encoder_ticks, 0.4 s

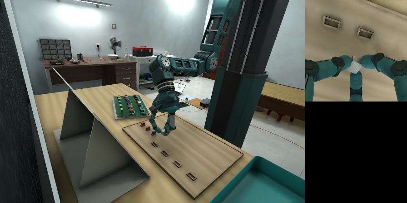R joints -12 8 89 39 -89 101, 415 143 66, 0 0 -100, 5 -100 0, 16, tips 0 -16 151, 14 8 152, -14 8 152. Torso joints 801. Base. Camera 681 582 400, -40 -83 -39, -91 41 7
1912,2137,3057,2497,1033,3197,16,0,-16,151,14,8,152,-14,8,152,801,0,0,2048

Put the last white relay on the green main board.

2108,2047,3217,2470,1053,3340,1,0,-3,145,-4,-2,141,4,-2,141,801,0,0,2048
